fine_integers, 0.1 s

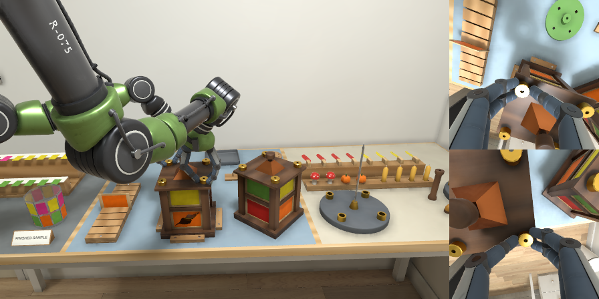R 494 -93 192, 3 -4 -100, 60 -80 5, 17, tips 0 -17 144, 12 17 146, -12 17 146. L 513 67 191, -4 3 -100, 81 -58 -5, 16, tips 0 16 144, 12 -17 146, -12 -17 147. Base. Camera -35 -636 624, 69 59 -42, 64 -77 -4
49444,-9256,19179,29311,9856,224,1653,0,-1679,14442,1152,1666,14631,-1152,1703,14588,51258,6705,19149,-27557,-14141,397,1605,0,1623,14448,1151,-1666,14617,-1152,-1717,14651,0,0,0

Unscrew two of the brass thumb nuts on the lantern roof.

49439,-9155,19407,30784,3553,89,1959,0,-1879,14442,1151,1866,14631,-1151,1903,14588,51292,6618,19377,-29856,-8234,147,1901,0,1823,14448,1151,-1866,14617,-1152,-1917,14650,-1,-4,0
